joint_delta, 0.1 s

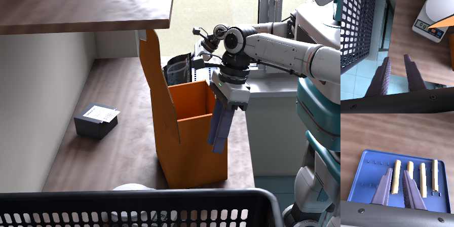R joints 147 127 -143 82 -102 42 -25, 401 -692 47, 69 -15 -70, -20 -98 0, 23. L joints 135 41 -116 110 -74 83 65, 466 212 332, 27 11 -96, 8 -99 -9, 30. Torso joints 399. Base. Camera 693 1160 1045, -11 -84 -54, -98 17 -6

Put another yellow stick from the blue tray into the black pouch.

R524515480480498491476500
